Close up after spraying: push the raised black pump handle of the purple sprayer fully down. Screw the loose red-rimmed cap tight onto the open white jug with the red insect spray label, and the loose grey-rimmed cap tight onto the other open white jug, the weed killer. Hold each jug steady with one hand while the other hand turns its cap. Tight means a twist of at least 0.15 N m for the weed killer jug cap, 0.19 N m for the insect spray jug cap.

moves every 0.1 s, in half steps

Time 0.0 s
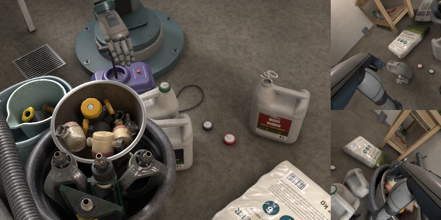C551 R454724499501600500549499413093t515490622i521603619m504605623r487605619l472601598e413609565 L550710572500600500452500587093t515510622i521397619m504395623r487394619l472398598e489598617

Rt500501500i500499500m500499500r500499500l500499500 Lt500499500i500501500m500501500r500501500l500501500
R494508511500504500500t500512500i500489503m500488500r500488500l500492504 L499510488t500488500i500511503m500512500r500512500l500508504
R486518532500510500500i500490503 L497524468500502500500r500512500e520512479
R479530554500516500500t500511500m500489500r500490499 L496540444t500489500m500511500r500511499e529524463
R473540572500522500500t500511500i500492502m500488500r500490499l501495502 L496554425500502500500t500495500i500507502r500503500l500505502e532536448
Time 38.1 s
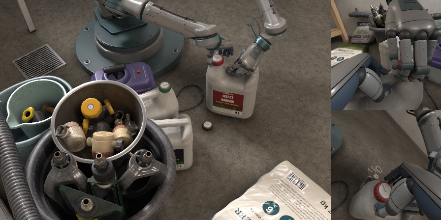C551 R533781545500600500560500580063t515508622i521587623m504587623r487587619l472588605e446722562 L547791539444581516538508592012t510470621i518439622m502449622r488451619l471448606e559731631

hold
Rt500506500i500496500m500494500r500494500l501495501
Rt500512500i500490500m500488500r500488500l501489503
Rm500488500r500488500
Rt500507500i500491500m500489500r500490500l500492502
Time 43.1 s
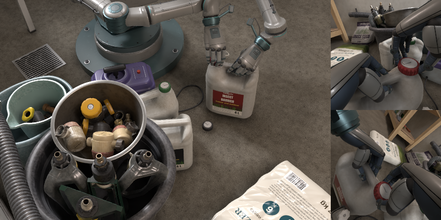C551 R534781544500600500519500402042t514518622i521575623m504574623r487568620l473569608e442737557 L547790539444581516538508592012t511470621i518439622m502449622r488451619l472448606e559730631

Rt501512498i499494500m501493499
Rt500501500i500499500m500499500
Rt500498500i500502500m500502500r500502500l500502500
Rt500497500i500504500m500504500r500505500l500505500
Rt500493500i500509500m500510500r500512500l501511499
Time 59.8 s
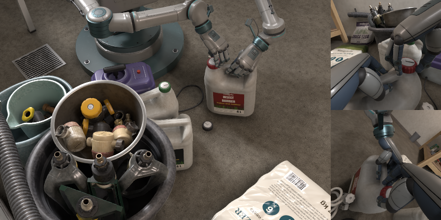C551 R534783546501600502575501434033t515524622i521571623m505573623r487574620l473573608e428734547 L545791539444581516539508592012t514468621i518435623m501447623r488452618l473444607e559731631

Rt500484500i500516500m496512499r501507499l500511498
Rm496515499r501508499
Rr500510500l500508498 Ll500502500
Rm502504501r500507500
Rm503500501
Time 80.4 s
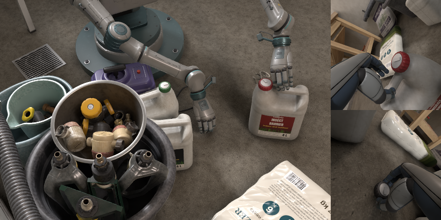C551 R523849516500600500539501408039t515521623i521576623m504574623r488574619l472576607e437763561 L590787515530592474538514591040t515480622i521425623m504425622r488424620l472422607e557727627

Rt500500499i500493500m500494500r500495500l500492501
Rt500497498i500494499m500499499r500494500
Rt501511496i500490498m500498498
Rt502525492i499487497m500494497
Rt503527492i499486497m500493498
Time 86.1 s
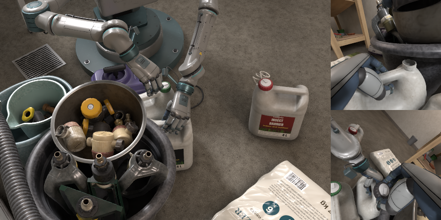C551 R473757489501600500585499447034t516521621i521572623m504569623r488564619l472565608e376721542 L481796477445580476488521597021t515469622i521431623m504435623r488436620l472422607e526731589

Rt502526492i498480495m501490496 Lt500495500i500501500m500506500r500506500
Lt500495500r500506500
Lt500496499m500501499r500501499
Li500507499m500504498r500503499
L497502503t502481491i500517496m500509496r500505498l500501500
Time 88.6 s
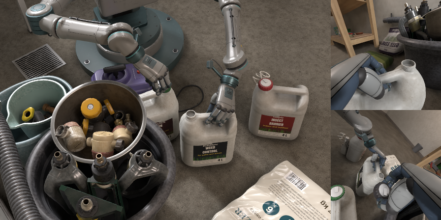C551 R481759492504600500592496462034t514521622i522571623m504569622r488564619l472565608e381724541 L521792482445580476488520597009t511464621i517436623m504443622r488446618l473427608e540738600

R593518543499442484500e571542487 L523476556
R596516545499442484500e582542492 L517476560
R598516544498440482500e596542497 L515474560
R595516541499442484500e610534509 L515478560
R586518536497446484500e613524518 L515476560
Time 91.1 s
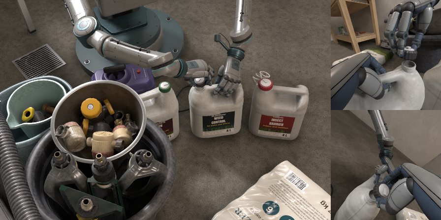C551 R515775510522597513589475538034t516520622i521571623m504569622r488564619l472565608e415741542 L529792514445580476487520597009t511463621i517436623m504444622r488446618l473427608e559731630

R483512506
R493510504
hold
R498500500
hold
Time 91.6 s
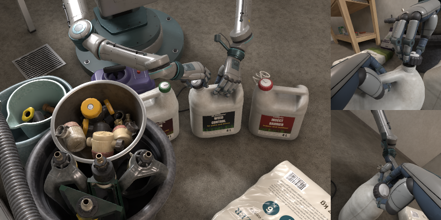C551 R512778511522597513589475537034t516520622i521571623m504569622r488564619l472565608e412743542 L529792514445580476487520597009t511463621i517436623m504444622r488446618l473427608e559731630

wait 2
R500498502
R500502502
R500502502
R500500502
R502498502
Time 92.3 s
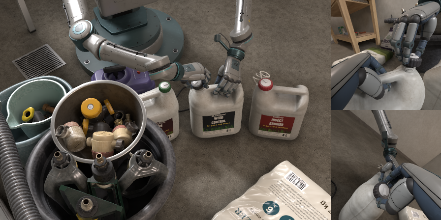C551 R513779511522597513589475537034t516520622i521571623m504569622r488564619l472565608e412744542 L529792514445580476487520597009t511463621i517436623m504444622r488446618l473427608e559731630

R503498503
R505496505498500500500
R507496505495500505500
R509498504491500516500
R509500504488498527500
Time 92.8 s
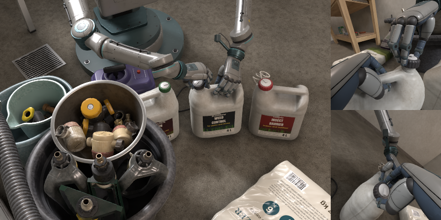C551 R514780511516598510591481538034t516520622i521571623m504569622r488564619l472565608e415742542 L529792514445580476487520597009t510464621i517436623m504444622r488446618l473427608e559731630

R507498505486500532500
R505496505486500528500
R502498502493500514500
R498498498500500498500
hold
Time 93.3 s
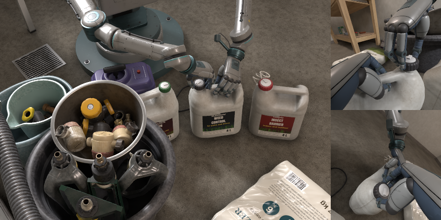C551 R515780512499600503592500539034t516520622i521571623m504569622r488564619l472565608e423736545 L529792514445580476488520597009t511464621i517436623m504444622r488446618l473427608e559731630

hold
L504478499
hold
hold
R498500500
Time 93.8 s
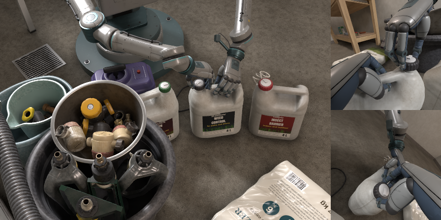C551 R515780512500600503592499539034t515521622i521571623m504569622r488564619l472565608e422736545 L529792514445580476487520597009t511464621i517436623m504444622r488446618l473427608e559731630

R496502501500506500500
R496502501500526500500e466506485
R496500499500550500500
R496498499500572500500e427480477
R494498499498588500500
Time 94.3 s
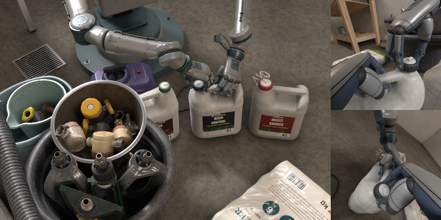C551 R514781511500600503600499507034t515521622i521571623m504569622r488564619l472565608e412735541 L529792514445580476488520597009t511464621i517436623m504444622r488446618l473427608e559731630

R494498501498592498500
R494498499498586498500e482432502
R494498499500584500500
R494496499498584500500e526438517
R496496499498586500500
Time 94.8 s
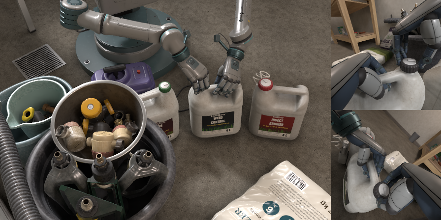C551 R514781511503600502574499433034t515521622i521571623m504568622r488564619l472565608e409718542 L529792514445580477488520597009t511464621i517436623m504444622r488446618l473427608e559731630

R496496499498592500500e560454530
R496494499496596501500
R496494501496596501500e583478543
R496494501498596500500
R496494501498596500500
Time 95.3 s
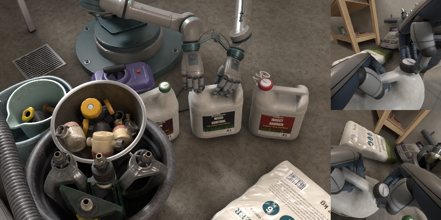C551 R513782512503600500497500400034t516520622i521571623m504568622r488564619l472565608e428710552 L529792514445580476488520597009t511464621i517436623m504444622r488446618l473427608e559731630

R498492502496576501500e575520545
R498492502496540501500
hold
hold
Rt501527492
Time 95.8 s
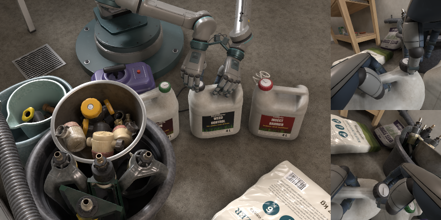C551 R513782512502600498462499407034t516520622i521570623m504568622r488564619l472565608e439713558 L529792514445580476487520597009t511464621i517436623m504444622r488446618l473427608e559731630

R500496500500500500500
hold
hold
hold
hold
hold
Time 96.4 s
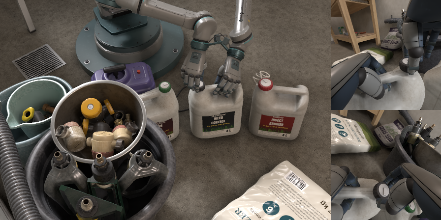C551 R513782512502600499461500408034t515520622i521570623m504568622r488564619l472565608e439713558 L529792514445580476487520597009t511464621i517436623m504444622r488446618l473427608e559731630

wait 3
R500496500500500500500t501515496i500489498m500495498
Rt500501500i500499500m500499500
R498496502t500498500i500502500m500502500r500502500l500502500
Rt500497500i499504500m500504500r500505500l500505500
Rt500493499i500510499m500510500r500511500l500512499
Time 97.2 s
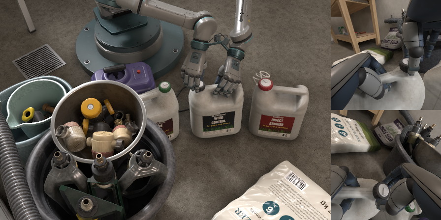C551 R513782512502600499461500408039t516517622i521573623m504570622r488566619l472567608e439713559 L529792514445580476487520597009t511464621i517436623m504444622r488446618l473427608e559731630

Rt500490500i500512500m500513501r500517500l499519497
Rt500495500i500508500l500515497
Rt499500500r500508500l501508498
R500496500498480500500i500499500r500503500l501501500
R498496498501438504500
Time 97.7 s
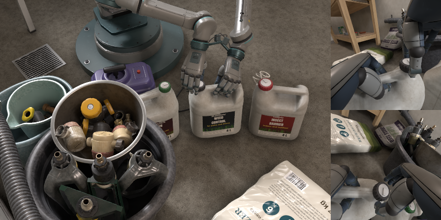C551 R513782512502600499467499406057t515511622i521584623m504583623r488583619l473585605e438713558 L529792514445580476487520597009t511464621i517436623m504444622r488446618l473427608e559731630

R498496498501408506500e415482449
R498496502502396502500
R501498504502396500500e403516448
R501496506502398498500
R501498504502402498500
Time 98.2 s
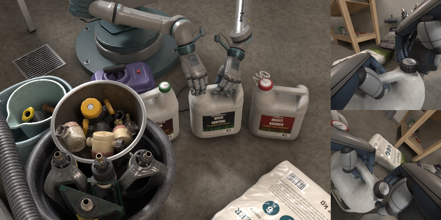C551 R513782512499600500554500416056t515512622i521583623m504583623r488583619l473585606e415713545 L529792514445580476487520597009t511464621i517436623m504444622r488446618l473427608e559731630

R500496502502408498500e440554470
R500496502502414498500
R500496502502414498500e480574484
R502494502502414498500
R500496500502408498500e527566500
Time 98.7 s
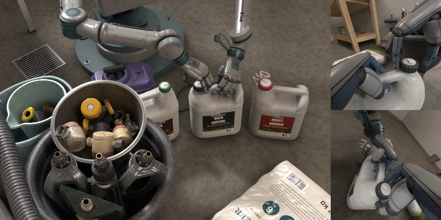C551 R514782512500600500598500482056t515512622i521583623m504583623r488583619l473585606e407730540 L529792514445580476487520597009t511464621i517436623m504444622r488446618l473427608e559731630

R500494500500402498500
R500496502500416498500
R501496504500454498500
hold
hold
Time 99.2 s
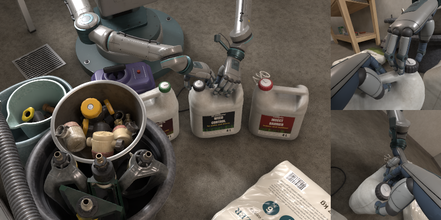C551 R513782512500600501593499537056t515512622i521583623m504583623r488583619l473585606e418736543 L529792514445580476487520597009t511463621i517436623m504444622r488446618l473427608e559731630

hold
R500494500
Rt500504500i500498500m500495500r500495500l500496501
R500494502t500511500i500490500m500488500r500488500l500489502
R500494502498500500500m500488500r500488500l500489502
R500494502t500508500i500492500m500489500r500489500l500489501
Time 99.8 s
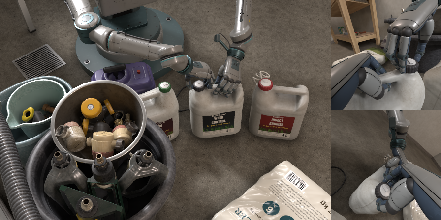C551 R514782512500600500593500537040t515520622i521575623m504574623r488573619l472575608e418736543 L529792514445580476487520597009t511463621i517436623m504444622r488446618l473427608e559731630

R498494502498500500500t500493500i500494500m500500499r500495500
R498496500t501504498i500492499m500497498r500496500l500496500
R498496500498504500500t502518495i500488498m500494498e498510498
R498496500500522500500t503527492i500482496m500490497r500499500e474506493
R500496500500546500500t502522494i500484497m500491498
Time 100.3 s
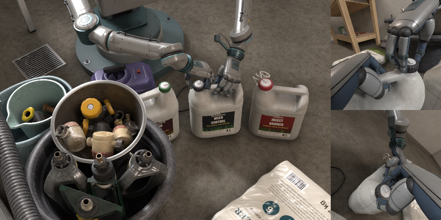C551 R514782513500600500595500530037t515520621i521572623m504572623r488566619l472569608e416737542 L529792514445580476487520597009t511463621i517436623m504444622r488446618l473427608e559731630

R500498498498570500500t502519495i499483497m500489498r500497500l500496500
R500498498498584500500t502522494i499481496m501488497
R498498498498568498500t503526492i499480496m501488497e471454496
R496498499498544498500t503528491i499480495
R496498499500534500500m500488496
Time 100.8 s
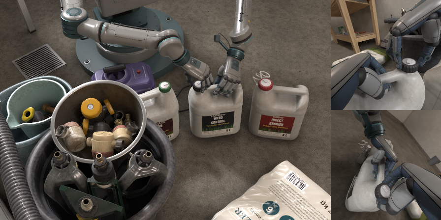C551 R514782512500600500597500474036t515520622i521571623m504571623r488564619l472565608e407727540 L529792514445580477488520597009t511464621i517436623m504444622r488446618l473427608e559731630

R498496498500530500500
R498496498498530502500
R498498498498530502500
R498496498498540502500
R495498497498564502500e528454516
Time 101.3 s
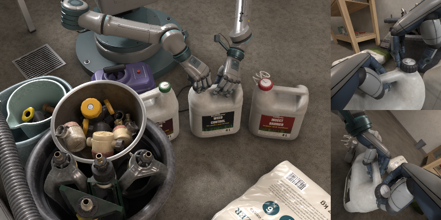C551 R515782512500600500584500446035t515520622i521571623m504571623r488563619l472565608e409719542 L529792514445580477488520597009t511464621i517436623m504444622r488446618l473427608e559731630

R497498497498584500500
R497496497498592500500
R497496497498592502500e575470541
R497494497498594502500
R497494497498594500500e586502549
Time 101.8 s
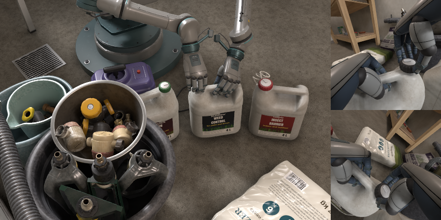C551 R515782512499600501518501402035t516520622i521570623m504571623r488563619l472565608e426709551 L529792514445580477488520597009t511463621i517436623m504444622r488446618l473427608e559730630

R498494498496594501500
R498494498498578500500
R498494500498542500500
R498494500
R498494500e499506496
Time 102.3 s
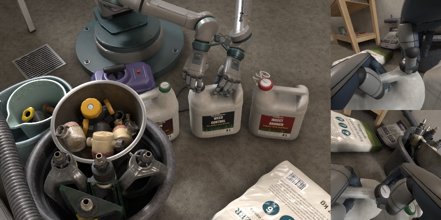C551 R515782511500600501465501406035t516520622i521570623m504570623r488563619l472565608e441713561 L529792514445580476487520597009t511463621i517436623m504444622r488446618l473427608e559731630

Rt501527491
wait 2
Rt500517496i500489498m500493498
Rt500503500i500498500m500499500
Rt500498500i500502500m500502500r500502500l500502500
Rt500497500i500504500m500504500r500504500l500504500
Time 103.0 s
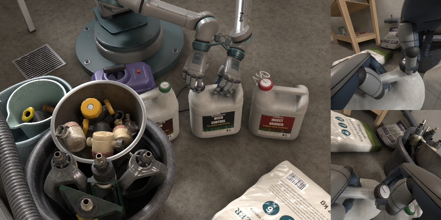C551 R514782511499600501465501406040t516517622i521572623m504572623r488565619l472566608e441714560 L529792514445580476487520597009t511463621i517436623m504444622r488446618l473427608e559731630

Rt500494500i500509500m500509500r500512500l500512500
Rt499491500i500512500m500511500r500514500l500515498
Ri500508500r500513500l501513498
Rt499499500r500509500l500509498
R498496500500484500500t499503500
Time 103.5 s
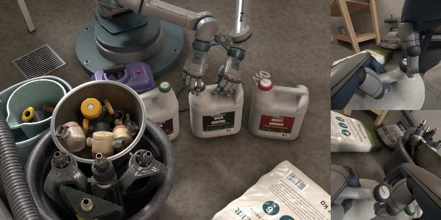C551 R514782511499600501466500406059t515510622i521583623m504583623r488582620l472584606e441714560 L529792514445580476487520597009t511463621i517436623m504444622r488446618l473427608e559731630

R497498503500444500500
R495498503500412498500e410468446
R497496507500398498500
R499496506502394498500e400510444
R499496506502396498500
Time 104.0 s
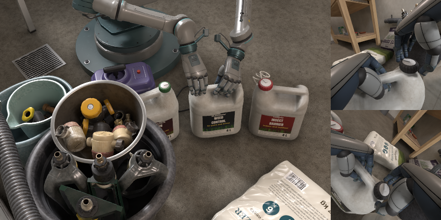C551 R514782512499600500547501412056t515512622i521583623m504584623r488583620l472585606e420710548 L529792514445580476487520597009t511463621i517436623m504444622r488446618l473427608e559731630

R497496503502400498500e421546458
R498494502502408498500
R498496502502414498500e460564476
R500496502502416498500e476578483
R498496500502414498500
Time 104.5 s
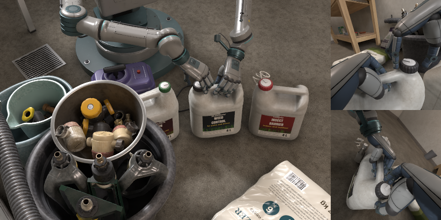C551 R514782512500600501597501475056t515512622i521583623m504584623r488583620l472585606e407725540 L529792514445580476487520597009t511463621i517436623m504444622r488446618l473427608e559731630

R498496500500410498500
R500494502500402498500e560554511
R500494502500412498500
R500496502500452498500
R500494502500486498500
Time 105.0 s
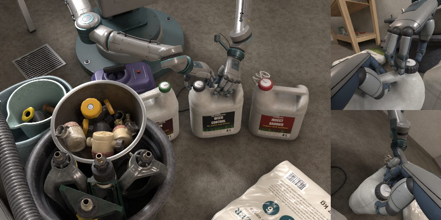C551 R513782512501600501592499539056t515512622i521583623m504584623r488583620l472585606e418736543 L529792514445580476487520597009t511463621i517436623m504444622r488446618l473427608e559731630

R498496502500498500500
hold
hold
R502498500498502500500t500510500i500493500m500490500r500491500l500491502
R504498499496500501500t500512500i500491500m500488500r500488500l500489502
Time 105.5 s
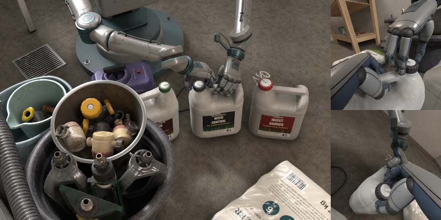C551 R514782512500600500592500539047t515517622i521579623m504578623r488578620l472580607e419736543 L529792514445580476487520597009t511463621i517436623m504444622r488446618l473427608e559731630

Ri500492500m500487500r500488500l500488502
R500496500498500500500t500501500i500492500m500494500r500494500l501495501
Rt500493499i500493499m500498499r500494500l501494500
R498496500t501506498i500492499m500496498
Rt502520495i499489498m500494498
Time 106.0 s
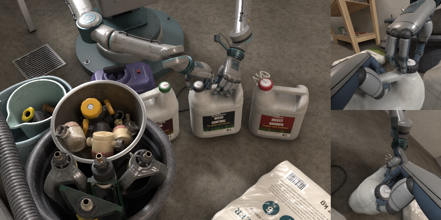C551 R514782512500600499592501540038t515519622i521571623m504572623r488567620l473569608e420736543 L529792514445580476487520597009t511463621i517436623m504444622r488446618l473427608e559731630

Rt502527492i499483496m500491497
Ri499482496m501490497
R498496500500504500500t502526492i500478495m501486497r500496500l500496500
R498496500500526500500m501486496
R500498500498552500500
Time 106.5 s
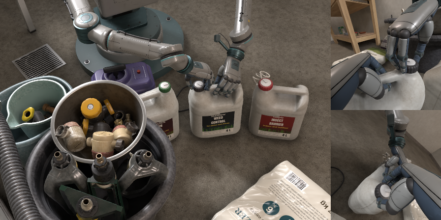C551 R514782512500600500596500527035t514521622i522570623m504572623r488563620l473565608e417736543 L529792514445580476487520597009t511463621i517436623m504444622r488446618l473427608e559731630

R500498500498574500500e445468483
R500498500498588500500
R500498498498592500500
R498498498498590500500
R498498498498588500500t504527491i498480495m500487496
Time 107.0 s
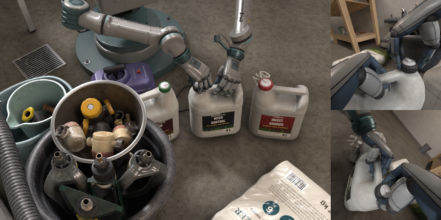C551 R515782512499600500587501451035t514520622i522570623m505571623r488562620l473564608e409720542 L529792514445580477487520597009t511464621i517436623m504444622r488446618l473427608e559731630

R497496497498588500500
R497496497498580500500e553450536
R498496498498568500500
R500496498498560500500
R500494498498558500500
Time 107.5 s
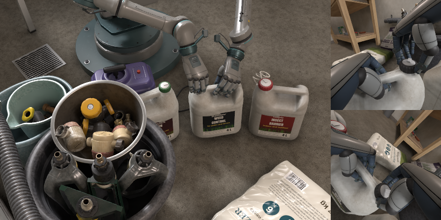C551 R515783511499600501538501408035t516520622i522570623m504570623r488562620l473564608e422707551 L529792514445580476487520597009t511463621i517436623m504444622r488446618l473427608e559731630

R500494500498558500500e552496530
R500494500498556500500
R498496500498556500500
R498496500498556500500
R500494500498554500500e549528526
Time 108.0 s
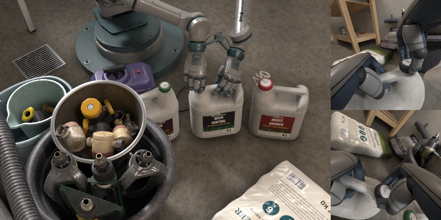C551 R515783511500600501486501401035t515520622i522569623m504570623r488562620l473564608e436707559 L529792514445580476487520597009t511463621i517436623m504444622r488446618l473427608e559731630

R500494500498554500500
R500496500498542500500
hold
Rt507529491i499483496
hold
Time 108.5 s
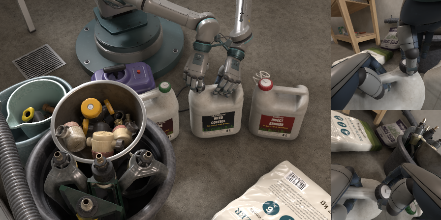C551 R515783511499600501464501407035t512519621i522568623m504570623r488562620l473564608e443713563 L529792514445580476488520597009t511463621i517436623m504444622r488446618l473427608e559731630

Rt508528491m500489496
Rt504514497i499492498m500495498
Rt499500500i499500500m500501500
Rt499497500i499502500m500503500r500503500l500503500
R498494500500502500500t500496500i500504500m500504500r500505500l500505500
Rt501491500i500513500m500512500r500516500l499517499
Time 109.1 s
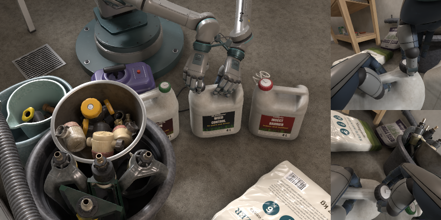C551 R515782511499600501463501407043t512515622i522572623m504574623r488567620l473569608e443713563 L529792514445580476487520597009t511463621i517436623m504444622r488446618l473427608e559731630

R500496502t503491500i500513500r500515500l500515499
Rt503497500i499508499r500512500l500513498
Rt502502500r500507500
R496496501498474498500i499500500
R494498501498432498500e432452462
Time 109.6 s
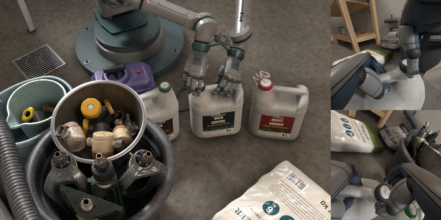C551 R515783511499600500476500403057t515511622i521583623m504584623r488583620l472584606e442711562 L529792514445580476487520597009t510463621i517436623m504444622r488446618l473427608e559731630

R495496503500404498500t500501500
R497496507502394498500e399478442
R499494506502394498500
R499494504502398498500m500499500e410528444
R499496504502404498500
